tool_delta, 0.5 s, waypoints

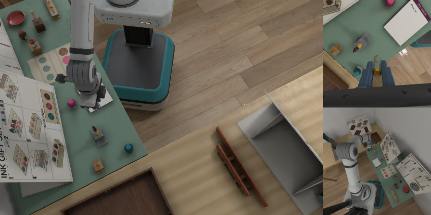R -227 1005 436, 0 100 -1, 12 1 99, 15. Base. Camera 1206, 0 92 38, 100 0 0

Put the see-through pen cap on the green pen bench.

R494532610500500617485 B500500500
